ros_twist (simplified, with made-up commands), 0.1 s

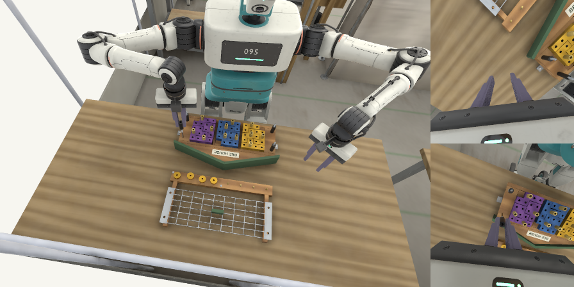R 321 -241 150, 0 0 -100, -7 100 0, 15. L 450 255 128, 0 0 -100, -72 -69 0, 46. Base. Camera 826 -118 878, -50 1 -87, -4 100 4

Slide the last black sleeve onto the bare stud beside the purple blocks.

right_twist: {linear: {x: 0.000, y: 0.000, z: -0.030}, angular: {x: 0.00, y: 0.00, z: 0.00}}
right_gripper: {position: 0.000}
left_twist: {linear: {x: 0.000, y: 0.000, z: 0.000}, angular: {x: 0.00, y: 0.00, z: 0.00}}
left_gripper: {position: 0.046}
cmd_vel: {linear: {x: 0.000, y: 0.000}, angular: {z: 0.00}}
